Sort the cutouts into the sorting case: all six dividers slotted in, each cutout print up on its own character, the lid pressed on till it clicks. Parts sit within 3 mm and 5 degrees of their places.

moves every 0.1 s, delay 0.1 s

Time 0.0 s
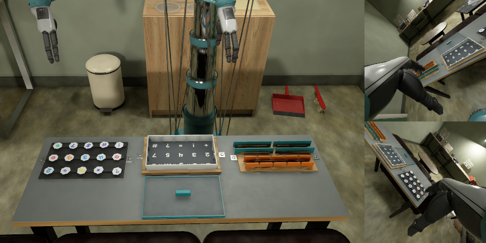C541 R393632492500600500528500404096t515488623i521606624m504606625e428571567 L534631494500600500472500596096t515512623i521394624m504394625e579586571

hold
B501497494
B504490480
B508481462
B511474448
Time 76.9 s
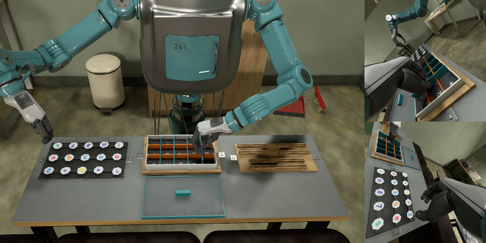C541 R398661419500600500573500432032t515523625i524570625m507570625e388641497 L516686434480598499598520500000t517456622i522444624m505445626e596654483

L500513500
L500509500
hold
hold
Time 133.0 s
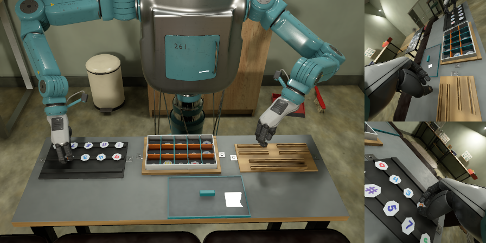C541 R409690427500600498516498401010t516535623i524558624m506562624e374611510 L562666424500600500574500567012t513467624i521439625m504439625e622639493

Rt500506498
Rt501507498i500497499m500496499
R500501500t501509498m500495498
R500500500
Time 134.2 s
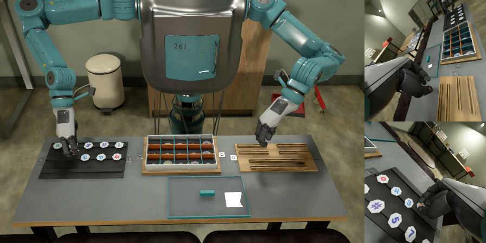C541 R417683427500600498510498401009t516535623i524557624m506562625e375609508 L562666424500600500574500567012t513467624i521439625m504439625e622639493

R555501497500507500500
R555500497500507500500
R555500498500507500500e531502454
R555500498500507500500e536501454
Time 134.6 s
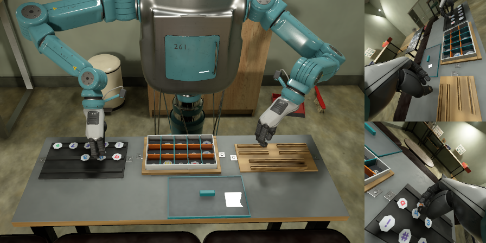C541 R440683426500600498500498400009t516535623i524557624m506562625e383609491 L562666424500600500574500567012t513467624i521439625m504439625e622639493

R555501498500507499500e541503456
R555501498500507499500e545504459
R555500497500507500500
R555500497500506500500
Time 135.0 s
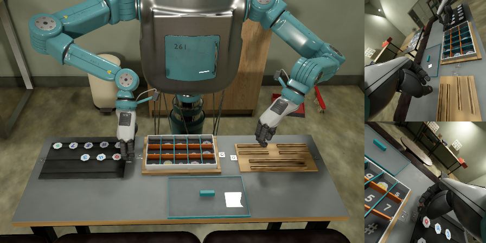C541 R463683425500600498490498401009t516535623i524557624m506562625e399610472 L562666424500600500574500567012t513467624i521439625m504439625e622639493

R554500498500506500500
R552500498500506500500e552506477
R546501498500506500500e548504483
R538503498500504500500e540505489
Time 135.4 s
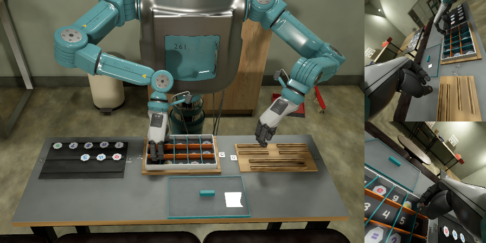C541 R485683424500600498481498402009t516535623i524557624m506562625e421613460 L562666424500600500574500567012t513467624i521439625m504439625e622639493

R527505499e528506494
R518505500
R509503500
hold
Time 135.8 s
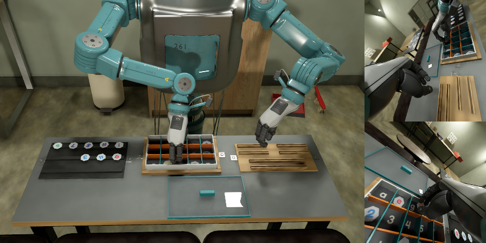C541 R498685423499600499477499403009t516535623i524557624m506562625e434615457 L562666424500600500574500567012t513467624i521439625m504439625e622639493

hold
hold
Rt500505498i499500499m500498498
Rt500495500i500508500m500504500
Rt500489501i501512501m500508501
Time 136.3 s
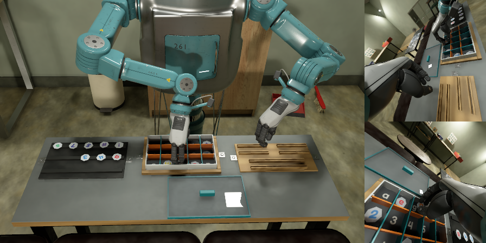C541 R498685423500600498477498403009t516535623i523558624m506562624e435615457 L562666424500600500574500567012t513467624i521439625m504439625e622639493

Rt499487501i501513501m500509501
Ri500507501m500506501
Rm500502500
Rt500499500
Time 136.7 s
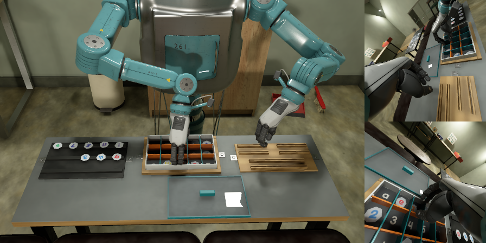C541 R498685423500600498477498403032t515524624i524570625m506571625e434615457 L562666424500600500574500567012t513467624i521439625m504439625e622639493

R498500500t500500501
R490497500
R479494501
R466494502500499500500
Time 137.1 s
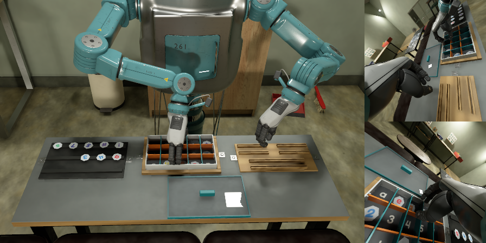C541 R496684423500600498477498403032t515523625i524570625m506570625e433615457 L562666424499600500574500567012t513467624i521439625m504439625e622639493

R456496502e458491512
R449498502500498500500e452490517
R445499503e449492523
R443500503500498500500e449494529
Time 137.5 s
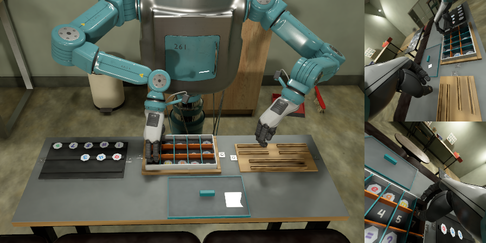C541 R477683424500600498480498402032t515523625i524570625m506570625e416612462 L562666424499600500574500567012t513467624i521439625m504439625e622639493

R443500504500498500500e452494533
R443500503500498500500
R443500503
R443500503501498500500
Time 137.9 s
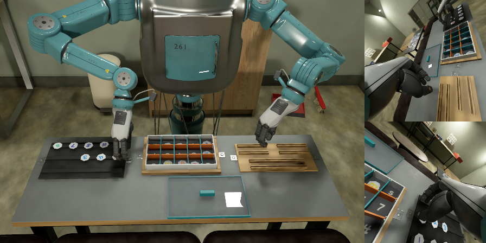C541 R453683425500600498482498402032t515523625i524570625m506570625e395610476 L562666424499600500574500567012t513467624i521439625m504439625e622639493

R443499504
R445500503500498500500e472496543
R449503503
R463512502500499500500
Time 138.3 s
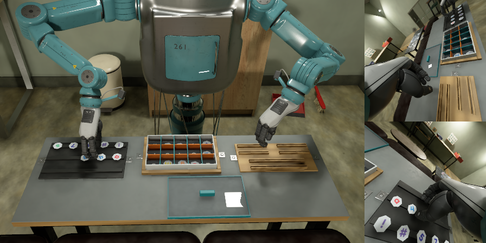C541 R430683427500600498485498401032t515523625i524570625m506570625e381609494 L562666424499600500574500567012t513467624i521439625m504439625e622639493

R478520501
R491520500
R498515500
R500508500
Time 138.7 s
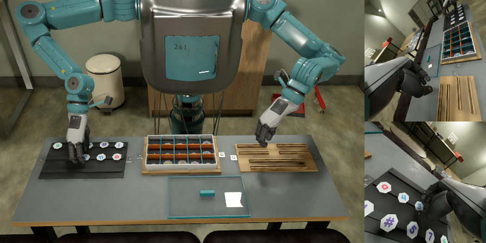C541 R421690427500600499486499401032t515523625i524570625m506570625e378611501 L562666424500600500574500567012t513467624i521439625m504439625e622639493

hold
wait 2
Rt500506500i500495500m500495500
hold
Rt500506500i500495500m500495500
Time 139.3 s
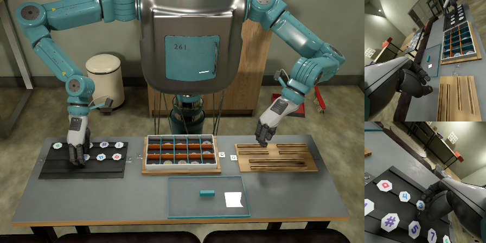C541 R421691427500600498485499401030t515524625i524570626m506570625e378612500 L562666424500600500574500567012t513467624i521439625m504439625e622639493

Rt500506500i500494500m500495500
Rt500501500i500494500m500499500
Rt501506498i500498499m500498499
Rt501508498i499498499m500498499
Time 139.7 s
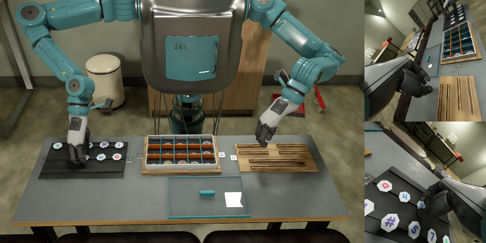C541 R421691427500600498485498401021t515529625i524564626m506565626e378611500 L562666424500600500574500567012t513467624i521439625m504439625e622639493

Rt501510498i499497499m500496499
hold
Rt500506498i500496499m500496499
Rt500505498i500497499
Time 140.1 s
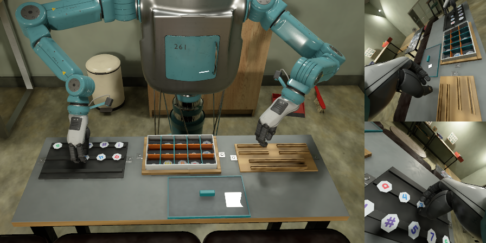C541 R421690427500600498486498401013t515534624i523562625m506562625e378611500 L562666424499600500574500567012t513467624i521439625m504439625e622639493

hold
Rt501505499i500497499m500496499
Rt501506498i500497499
Rt501507498i499497499
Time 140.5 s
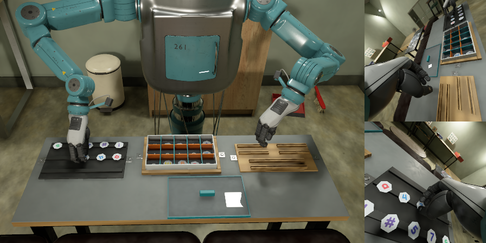C541 R421690427500600498485498401009t515536623i523560624m506562625e378611500 L562666424500600500574500567012t513467624i521439625m504439625e622639493

Rt501508497i499497499m499495498
R500501501t501509497i499496499
R499500501
R499497500t501511497i499495499m500494498
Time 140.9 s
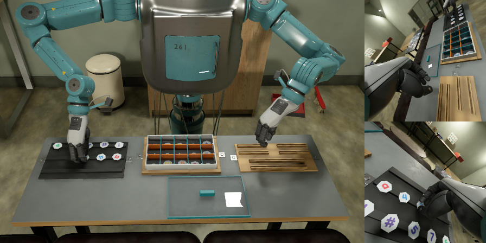C541 R421690427500600498486498401008t516537623i523559624m506561624e378611500 L562666424500600500574500567012t513467624i521439625m504439625e622639493

R500494500
R502486500
R506481500500501500500
R520484501
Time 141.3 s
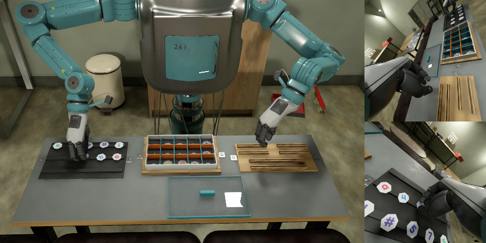C541 R421687428500600499485499401008t515537623i523559625m506561625e377611501 L562666424500600500574500567012t513467624i521439625m504439625e622639493

R536491503500502500500e511496477
R547497503e519497465
R552499504500502501500e525499459
R554500504500502501500e530502457
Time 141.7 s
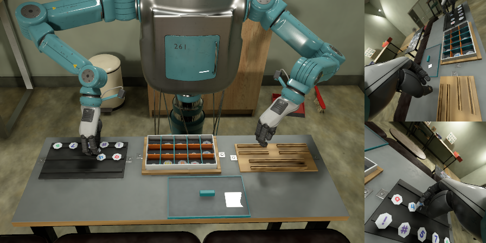C541 R434683428500600498483498401008t515537623i523559625m506561625e382609493 L562666424500600500574500567012t513467624i521439625m504439625e622639493

R555500504500502500500e534503458
R555500505500502500500e538504460
R555500505500502500500e542504462
R554500504e545506466
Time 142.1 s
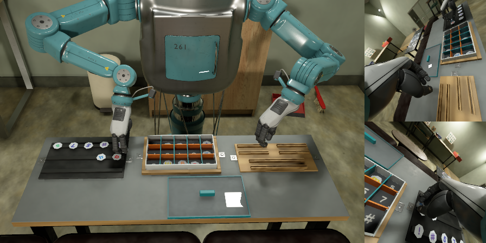C541 R457683430500600498480498402008t515537623i523559625m506561625e396610476 L562666424500600500574500567012t513467624i521439625m504439625e622639493

R554500504500502500500e549507469
R554500505500502500500e550507473
R554500505500502500500e552508478
R553500504e552508483
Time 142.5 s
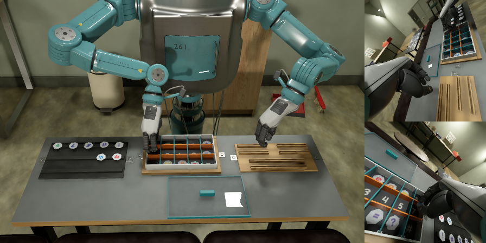C541 R480683432499600498477498403008t515537623i523559625m506561625e416613462 L562666424500600500574500567012t513467624i521439625m504439625e622639493

R551500504500501499500e550507487
R545502504500502500500e545506491
R537503503
R527504502
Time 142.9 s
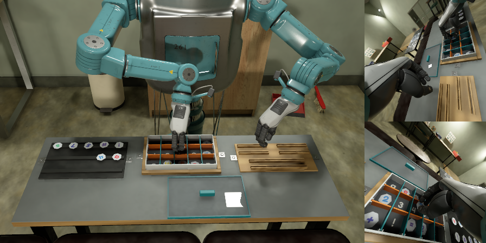C541 R501683434499600498475498403008t515537623i523559625m506561625e437616456 L562666424500600500574500567012t513467624i521439625m504439625e622639493

R517505501
R509504501
hold
R500500500
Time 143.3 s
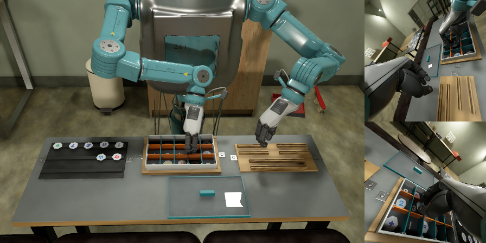C541 R509685435499600498474498403008t515537623i523559625m506561625e445618456 L562666424500600500574500567012t513467624i521439625m504439625e622639493

hold
hold
Rt501509497i500497499m500496498
Rt500500499i500503500m500501499
